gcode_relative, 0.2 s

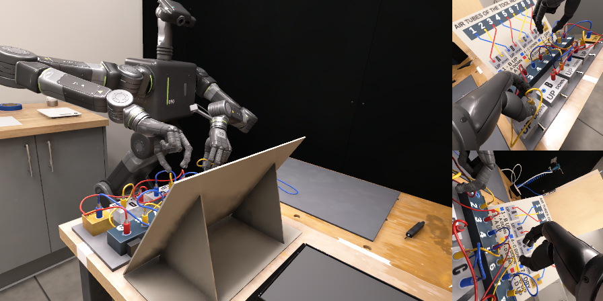R 403 -419 1021, 52 -25 -82, 80 47 37, 27, tips 15 26 124, 24 68 125, 6 68 126, -10 40 66, -21 39 60. L 374 -213 943, -14 -30 -94, -76 64 -9, 29, tips 15 -24 125, 24 -68 126, 6 -69 125, -10 -40 68, -22 -39 59. Base. Camera 818 -949 1292, -43 84 -32, 87 48 8

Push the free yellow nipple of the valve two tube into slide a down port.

T1 G91 G1 X0.4 Y0.0 Z-0.2 A0.0 B0.0 C0.0 S27.2
T2 G91 G1 X2.1 Y5.6 Z41.5 A0.2 B-0.1 C-0.9 S28.9
T2 M100 (ring) 0.0 0.1 -1.9
